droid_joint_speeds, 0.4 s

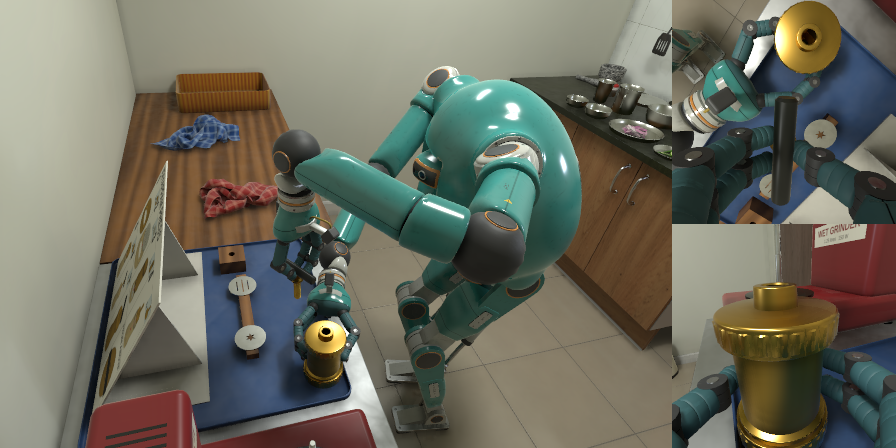R joints 74 -14 -56 49 101 -13 22, 416 426 57, 13 98 -16, 99 -13 1, 57, tips 0 -40 145, 12 34 146, -12 33 146. L joints 89 90 -54 105 -78 97 86, 468 354 198, -1 -1 -100, 68 73 -2, 8, tips 0 13 145, 12 -13 146, -12 -13 146. Torso joints 418. Camera 463 943 737, -8 -80 -59, -100 5 7

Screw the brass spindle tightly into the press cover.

[0.00, 0.00, 0.00, 0.00, 0.00, 0.00, 0.00, 0.67, 0.000, 0.000, 0.000, 0.000, 0.000, 0.000, 0.000, 0.000, 0.000, -0.13, 0.46, 0.03, 0.11, 0.19, -0.09, 1.64, 1.00, 0.000, 0.000, 0.000, 0.000, 0.000, 0.000, 0.000, 0.000, 0.000, 0.000]
